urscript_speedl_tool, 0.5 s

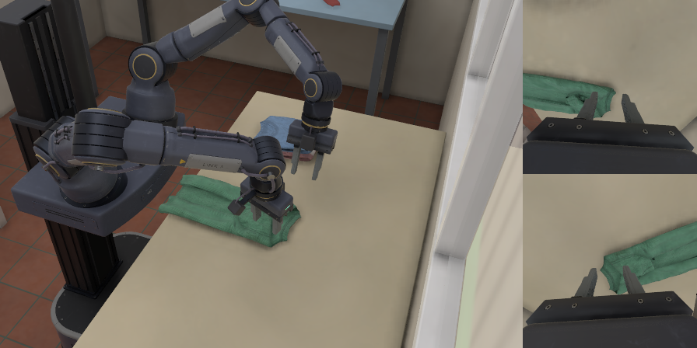R 26 902 876, 3 98 18, -77 -9 63, 47. L 122 894 1043, -13 96 -23, 93 4 -36, 44. Base. Camera 996, 1 65 76, 100 -2 0

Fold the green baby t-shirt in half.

speedl(in_tool([0.007, -0.029, -0.001, -0.03, -0.05, -0.39]), a=5) # right
rq_move(146) # right
speedl(in_tool([-0.008, 0.002, 0.008, 0.02, 0.03, 0.07]), a=5) # left
rq_move(147) # left
set_base([0.000, 0.000, 0.000])
